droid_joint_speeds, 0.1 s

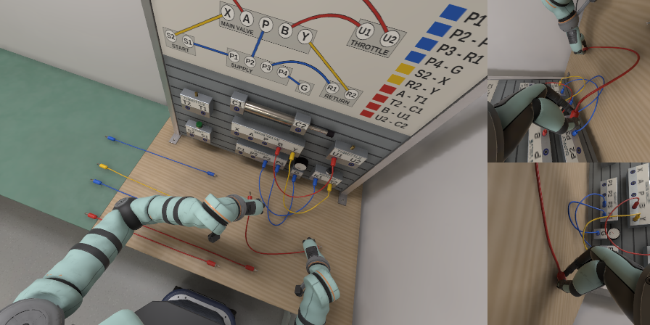R joints 16 14 7 127 41 -98 -11, 498 -303 18, 34 -46 -82, 81 58 1, 3, tips 13 28 104, 13 50 106, 6 38 53. L joints 69 20 -39 112 66 -109 25, 518 -43 161, 54 17 -82, -30 95 0, 3, tips 13 -28 104, 13 -50 106, 6 -38 54. Torso joints 183. Base. Camera 265 -37 809, 50 8 -86, 33 -94 11

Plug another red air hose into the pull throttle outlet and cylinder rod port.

[0.00, 0.00, -0.01, -0.02, -0.02, 0.02, -0.01, 1.00, -0.002, -0.026, 0.004, -0.008, 0.026, 0.003, 0.000, 0.000, 0.000, 0.00, 0.00, 0.00, 0.00, 0.00, 0.00, 0.00, 1.00, 0.000, 0.000, 0.000, 0.000, 0.000, 0.000, 0.000, 0.000, 0.000, 0.000, 0.000, 0.000, 0.00]
